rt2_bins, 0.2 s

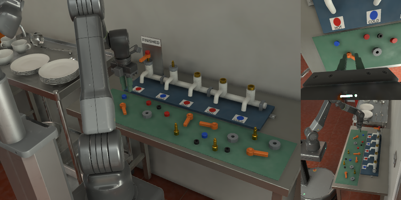R 522 281 89, 0 0 -100, -7 -100 0, 24. Base. Camera -482 -611 894, 66 51 -55, 56 -82 -9

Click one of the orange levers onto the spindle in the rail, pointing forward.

0 113 135 115 127 127 138 200 128 128 128
